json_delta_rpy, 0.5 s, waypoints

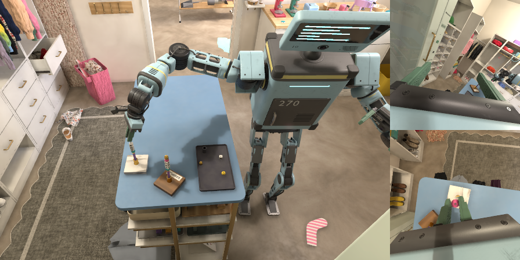R 253 -792 212, 16 -34 -93, -90 -44 0, 18. L 445 117 430, 60 -80 -7, -76 -59 27, 110. Base. Camera 1045 -482 1046, -71 -1 -71, -1 100 -1

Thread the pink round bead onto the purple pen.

{"right": {"position": {"x": 0.0, "y": 0.1, "z": -19.8}, "grip": 0.13}, "left": {"position": {"x": -0.1, "y": 0.1, "z": 0.1}}}
